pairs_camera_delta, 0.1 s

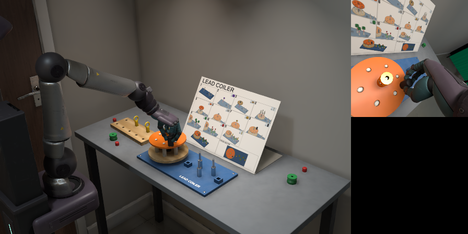R -21 82 1661, 6 90 43, 99 0 -13, 13, tips 14 32 123, 25 60 125, 3 60 125, -11 43 56, -22 41 51. Base. Camera 1733, -5 -90 -44

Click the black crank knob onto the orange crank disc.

position x=+0 y=-5 z=-3 rotation rx=+0.0 ry=+0.4 rz=+0.3 grip=-12 thumb thumb_x=-1 thumb_y=-1 thumb_z=+0 index index_x=+0 index_y=+1 index_z=+0 middle middle_x=+0 middle_y=+1 middle_z=+0 ring ring_x=+0 ring_y=+0 ring_z=+0 little little_x=+1 little_y=+0 little_z=+0 | base forward=+0 left=+0 turn_left=+0.0
